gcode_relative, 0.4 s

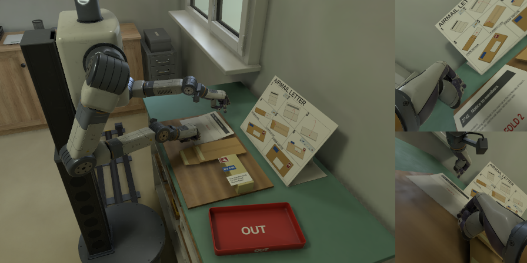R 393 -4 22, 42 13 -90, 86 25 44, 0, tips 21 44 80, 16 54 126, 6 44 75, -10 40 66, -22 39 60. L 598 117 70, 41 -12 -91, -87 25 -42, 0, tips 21 -44 80, 18 -45 124, 6 -43 75, -10 -40 66, -22 -39 59. Base. Camera 57 -1005 854, 27 76 -60, 95 -32 2

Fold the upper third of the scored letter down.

T1 G91 G1 X0.2 Y-0.1 Z-3.0 A0.0 B0.1 C-0.2 S0.0
T1 M100 (index) 0.7 -5.0 -1.2
